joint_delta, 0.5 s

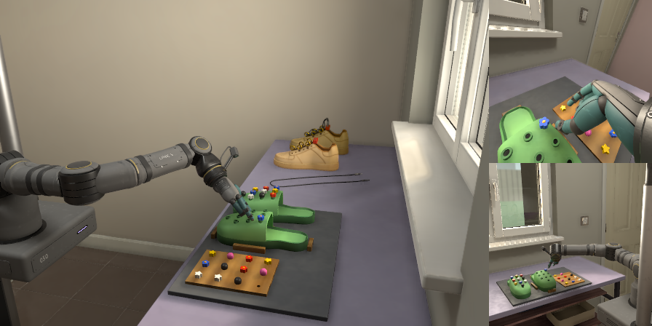R joints 16 87 91 78 -137 90 140, 652 173 128, 55 24 -80, 41 -91 0, 21, tips 13 16 105, 12 63 106, 6 37 62. Torso joints 543. Base. Camera 919 -798 617, -26 91 -33, 96 27 -1

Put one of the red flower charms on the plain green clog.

R590564450568451492559501t500500500i500500500m500500499 T501 B500500500
